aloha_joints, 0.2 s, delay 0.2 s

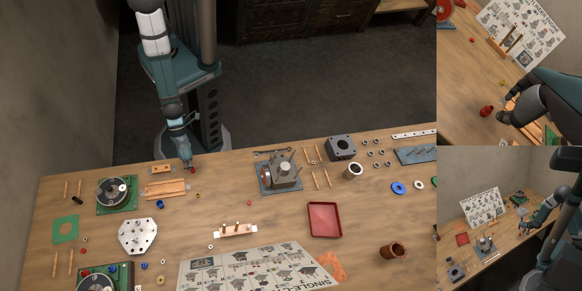R joints -69 34 135 -32 0, 210 430 78, 4 8 -100, 35 93 9, 14, tips 15 26 124, 15 67 125, 6 44 74. Torso joints 674. Base. Camera 361 872 1014, -27 -41 -87, -83 56 -1
[-1.203, 0.599, 2.360, -0.554, -0.006, 0.15, 0.015, 0.026, 0.124, 0.015, 0.067, 0.125, 0.006, 0.044, 0.074, 0.674, 0.000, 0.000, 0.000]

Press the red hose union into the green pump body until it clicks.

[-1.219, 0.603, 2.362, -0.562, 0.004, 0.15, 0.015, 0.026, 0.124, 0.015, 0.068, 0.125, 0.006, 0.044, 0.074, 0.674, 0.000, 0.000, 0.000]
